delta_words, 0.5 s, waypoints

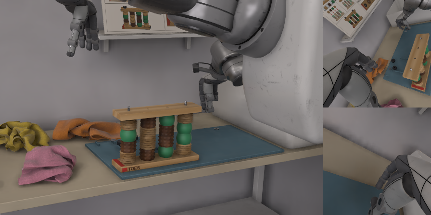R 153 395 1502, -1 100 4, -18 -5 98, 9, tips 17 32 122, 18 68 123, 6 47 80, -11 43 71. L -178 158 1144, 0 100 0, -21 0 -98, 104, tips 9 10 133, 25 -112 135, 6 -113 135, -11 -113 131. Base. Camera 1288, 1 25 97, 100 -3 0

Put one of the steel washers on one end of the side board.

R right 44 down 59 away 73 tipaway 1 cw 5 open 1t500501500i500501500m500500500r500500500 L right 0 B500500500
